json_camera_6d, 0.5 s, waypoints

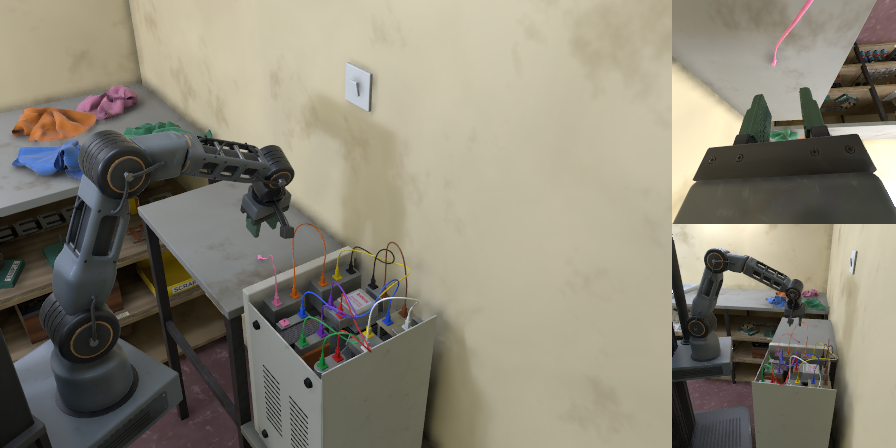R -169 1 1489, -21 62 76, -75 39 -53, 38. Camera 968, 1 -84 -55
{"arm": {"position": [-0.169, 0.001, 1.489], "rotation": [0.621, 0.683, -0.384, -0.754, 0.388, -0.529], "gripper": 0.038}}

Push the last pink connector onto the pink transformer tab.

{"arm": {"position": [-0.174, 0.013, 1.590], "rotation": [0.101, 0.851, -0.515, -0.950, -0.071, -0.303], "gripper": 0.038}}
